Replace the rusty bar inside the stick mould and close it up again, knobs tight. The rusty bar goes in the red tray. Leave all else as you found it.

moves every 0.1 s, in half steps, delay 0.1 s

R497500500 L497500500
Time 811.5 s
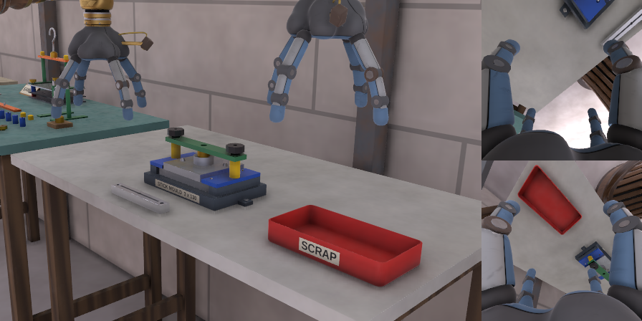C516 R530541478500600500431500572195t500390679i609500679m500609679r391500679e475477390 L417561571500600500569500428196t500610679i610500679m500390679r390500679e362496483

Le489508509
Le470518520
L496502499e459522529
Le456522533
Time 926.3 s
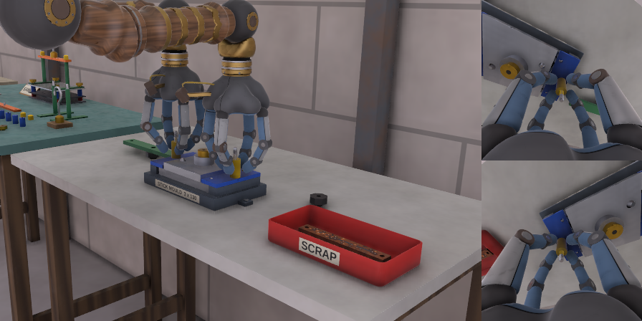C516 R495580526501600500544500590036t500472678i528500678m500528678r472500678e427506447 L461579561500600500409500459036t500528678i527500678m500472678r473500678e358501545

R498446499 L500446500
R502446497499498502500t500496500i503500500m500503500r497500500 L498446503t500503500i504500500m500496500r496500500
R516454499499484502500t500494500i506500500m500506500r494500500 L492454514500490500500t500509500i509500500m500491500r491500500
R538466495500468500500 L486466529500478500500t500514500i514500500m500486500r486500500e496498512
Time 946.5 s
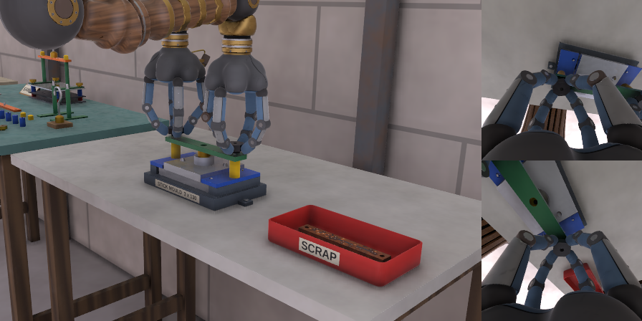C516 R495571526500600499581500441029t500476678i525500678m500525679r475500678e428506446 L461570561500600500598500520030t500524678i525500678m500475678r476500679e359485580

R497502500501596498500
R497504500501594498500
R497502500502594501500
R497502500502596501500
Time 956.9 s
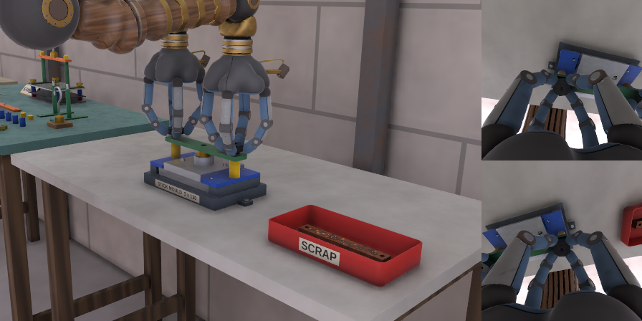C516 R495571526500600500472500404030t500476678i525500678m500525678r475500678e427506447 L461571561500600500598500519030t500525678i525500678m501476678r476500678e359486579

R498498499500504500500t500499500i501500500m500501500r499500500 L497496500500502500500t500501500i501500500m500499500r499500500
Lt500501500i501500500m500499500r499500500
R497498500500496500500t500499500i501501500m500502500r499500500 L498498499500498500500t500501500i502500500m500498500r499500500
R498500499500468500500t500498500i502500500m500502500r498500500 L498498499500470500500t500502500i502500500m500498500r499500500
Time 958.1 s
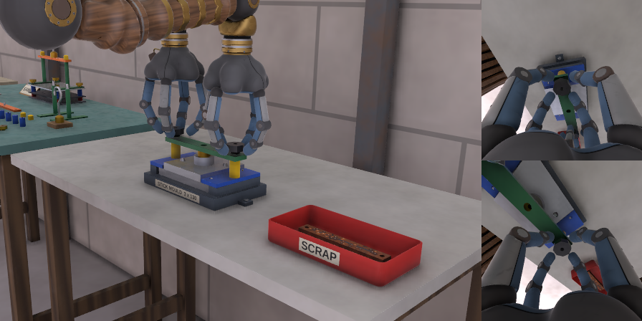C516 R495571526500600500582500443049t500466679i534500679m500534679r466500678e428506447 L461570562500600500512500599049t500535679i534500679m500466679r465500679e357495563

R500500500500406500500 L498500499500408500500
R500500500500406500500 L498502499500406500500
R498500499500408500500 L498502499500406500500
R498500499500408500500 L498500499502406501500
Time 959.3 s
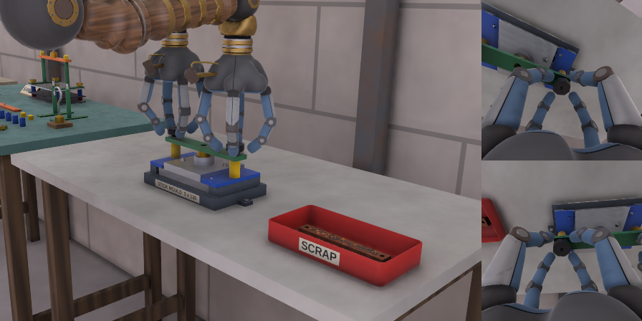C516 R495571526500600500509500600049t500466679i534500679m500534679r466500678e429506446 L461570561500600500408500462049t500535679i534500679m500466679r465500679e358501546

R497500500500406500500 L497502498500408500500
R498500499500408500500e508498493 L498502499500408500500
R498502499501408498500 L498500499500406500500
R500502497501406498500 L498500499500406500500
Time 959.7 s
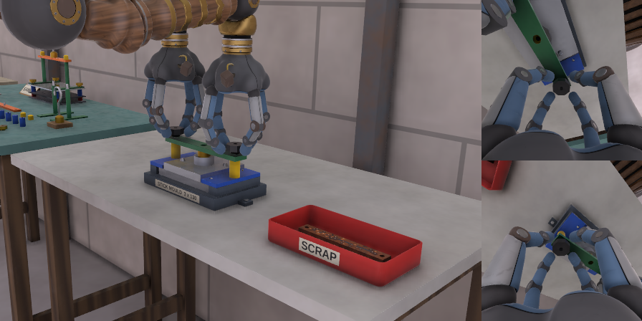C516 R495570526500600500434500575049t500466679i534500679m500534679r466500678e430506445 L461570561500600500464500407049t500535679i534500679m500466679r465500679e358501543

R497500498500406500500 L498500499501406498500
R497498500500406500500 L498500499501406498500
R497500500500406500500 L498500499500406500500
R498502499500406500500 L498500499500406500500
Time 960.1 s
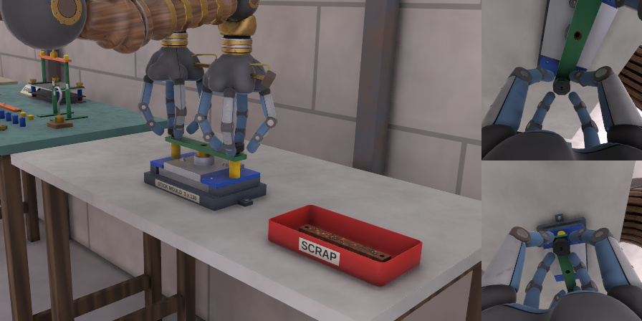C516 R495570526500600500401500512049t500466679i534500679m500534679r466500678e430506445 L461570561500600500536500407049t500535679i534500679m500466679r465500679e359502540

R498500499500408500500t500501500i498500500m500499500r501500500 L498502499500410500500t500498500i499500500m500501500r502500500
R498500499500438500500t500507500i492500500m500493500r506500500 L498500499500438500500t500492500i493500500m500506500r508500500
R498500499500474500500t500511500i488500500m500489500r511500500 L498500499500474500500t500488500i488500500m500511500r512500500
R498500499501496498500t500511500i487500500m500488500r511500500 L498500499t500488500i488500500m500511500r513500500
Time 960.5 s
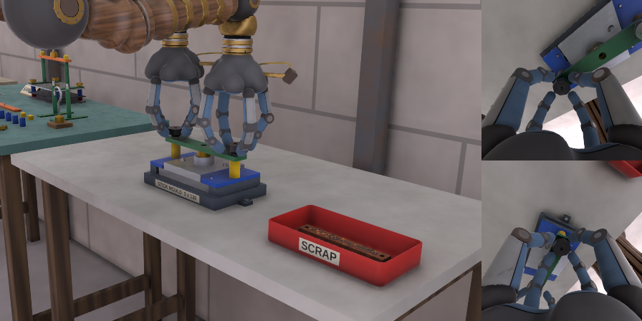C516 R495571526500600500409500458042t500470679i530500679m500531679r469500679e431506445 L461570561500600500579500439041t500530679i531500679m500469679r469500679e359502538

R498500499501506498500t500512500i488500499m500488500r512500500 L498500499501506498500t500491500i487500500m500512500r513500500
R497502498500536500500t500502498i495500497m500497498r502500498 L497502500501536498500t500497498i496500498m500503498r504500498e497500510
R497504498500572500500t500507494i487499492m500489493r510500493 L497504500500572500500t500491494i488500492m500511493r511500492
R497504500500592500500t500513491i480500487m501482488r518500488 L497504500500592500500t500486491i481501487m500518488r519500487
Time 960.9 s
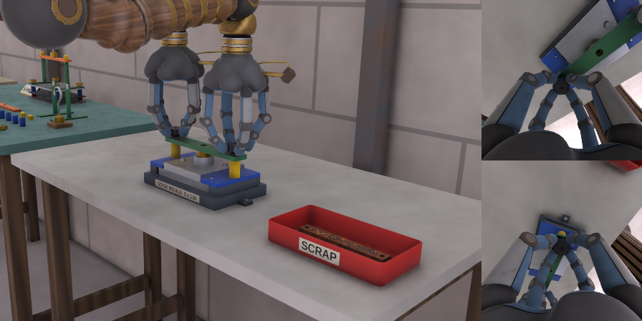C516 R495570526500600500403500475032t500474680i525500681m500526680r474500680e430506444 L461570561501600500567500426032t500526681i526500681m500474680r475500681e359502539

R497500500500596500500t500515492i478500488m501480489r520500489 L497502500500596500500t500484491i478500487m500520488r521499487
R498500499500594500500m501481490 L497500500502596501500i479501489m501519490r521499489
R498498499500594500500i479500489 L497498500502594501500r520500489
R498498499500594500500 L497498500500594500500
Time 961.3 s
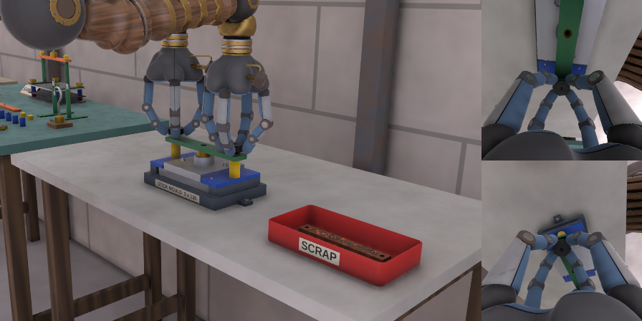C516 R495571526500600500411500545030t500475678i524500679m499525678r475500678e429506445 L461571561500600500501500400030t500524679i525500679m500475678r476500679e358502541

R498498499500594500500 L497498500500594500500
R498498499500594500500 L497498500500594500500
R498500499500594500500 L498498499500594500500e499496522
R498500499500594500500 L498498499500594500500
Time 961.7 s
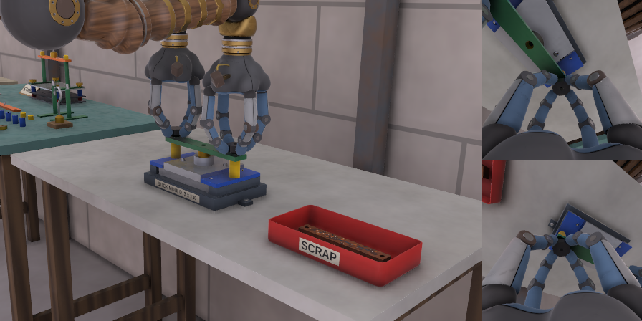C516 R495571526500600500463500593030t500475678i524500679m499525678r475500678e429506446 L461571561500600500434500425030t500524679i525500679m500475678r476500679e358501543

R498498499500594500500 L498498499500594500500
R498498499500594500500 L498498499500594500500
R498500499501594498500 L498498499500594500500
R498500499501594498500 L498498499500594500500
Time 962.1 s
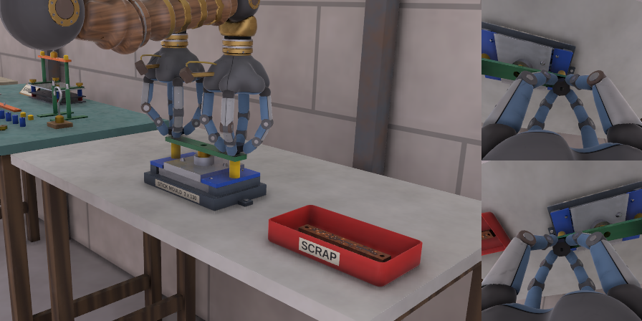C516 R495571526500600500535500594030t500475678i524500679m499525678r475500678e429506446 L461571561500600500401500487030t500524679i525500679m500475678r476500679e357501547

R498498499500594500500i479498489 L498498499500594500500
R498498499500594500500 L498498499500594500500e498492526
R498500499500594500500 L498498499501594498500
R497500498500594500500 L498498499501594498500
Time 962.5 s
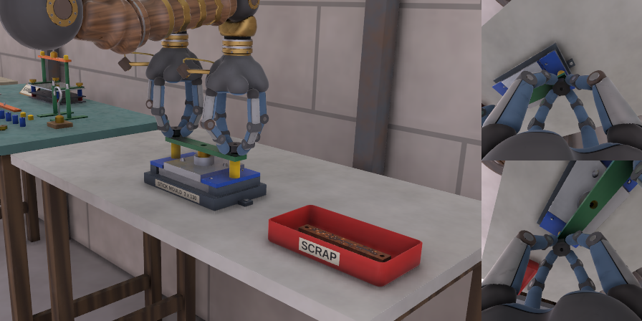C516 R495571526500600500588500547030t500475678i525500679m500525678r475500678e428506446 L461571562500600500418500557030t500524679i525500679m500475678r476500679e357500551

R497498498500594500500 L498498499500594500500
R497498498500594500500 L498498499500594500500
R497500498500594500500 L497498498500594500500e500486534
R496500499500594500500 L497498498500594500500
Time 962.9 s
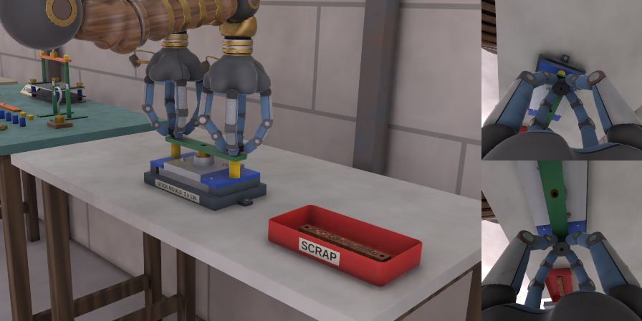C516 R495571526500600500599500486030t500475678i525500679m500525678r475500678e428506447 L461571562500600500467500594030t500524679i525500679m500475678r476500679e357498556

R497498498500594500500 L497498498500594500500
R497498498500594500500 L497498498500594500500
R498500499500594500500 L497498498500594500500
R498500499498594499500 L497498498500594500500
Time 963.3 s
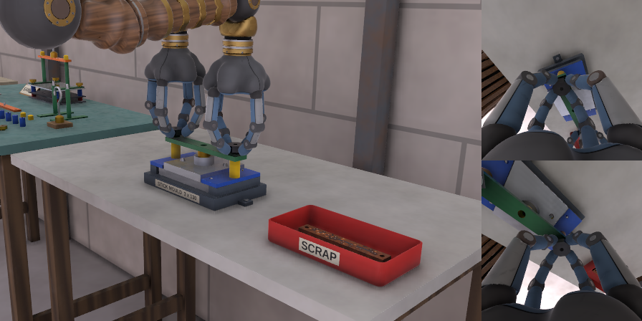C516 R495571526500600500557500418030t500475678i525500679m500525678r475500678e427506447 L461571561500600501547499588030t500524679i525500679m500475678r475500679e357495564

R496498499498594499500 L497498498498594499500
R498498499500594500500r518499491 L497498498497594500500t500486493r520501490
R498500499501590498500 L496498499500590500500
R498500499501558498500 L497498500500558500500
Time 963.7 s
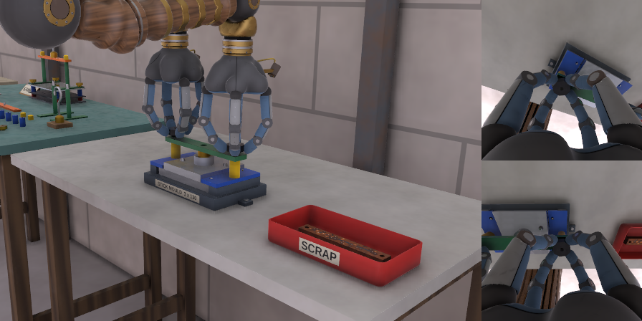C516 R495571526500600500489500401030t500475678i525500679m500525678r475500678e427506447 L461571561500600500594500535030t500524679i525500679m500475678r475500679e358489574

R497498498500520500500
hold
R497500500500500500500t500513494i481499490m501483491r516500492
Rt500514493i479499489m501481490r518500491
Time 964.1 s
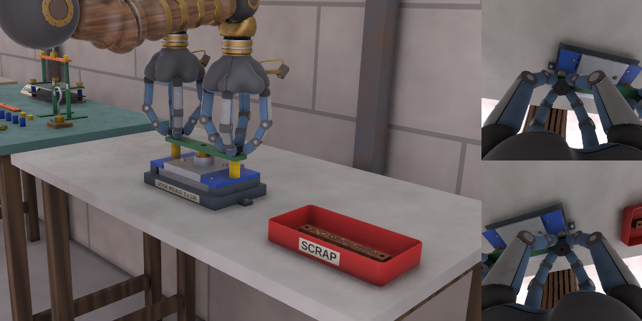C516 R495571526500600500472500404030t500475678i525500679m500525678r475500678e427506447 L461571561500600500598500519030t500525679i525500679m500475678r475500679e359487578

Rt500512494i482499490m501484491r515500492 L498500499500500500500
hold
Rr515499493
hold
Rt500511495i483499492m501485493r513499494 Lt500487493i481501490m501517491r518501490
R498498499500502500500t500505498i492499497m500493497r506500497 Lt500494497i491500496m500508496r508500496
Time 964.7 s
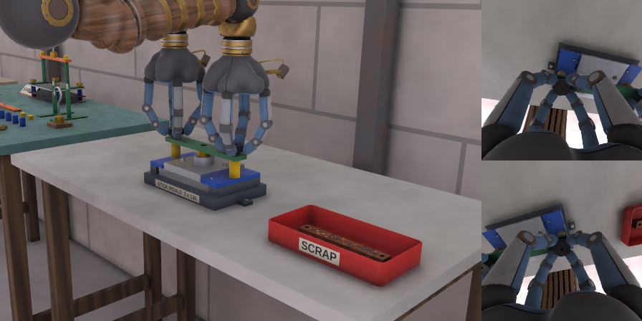C516 R495571526500600500472500404030t500475678i525500679m500525678r475500678e427506447 L461571561500600500598500519030t500524679i525500679m500475678r475500679e359487578

Rt500499500i501500500m500501500r500500499 L497498500500502500500t500501500i501500500m499500500r499500500
Rr499500500 Lt500501500m500499500
R497500500500498500500t500499500i501500500m500501500r499500500 L497500500500496500500t500501500i501500500m500498500r499500500
R497500500500470500500t500498500i502500500m500502500r498500500 L498500499500468500500t500502500i502500500m501498500r499500500
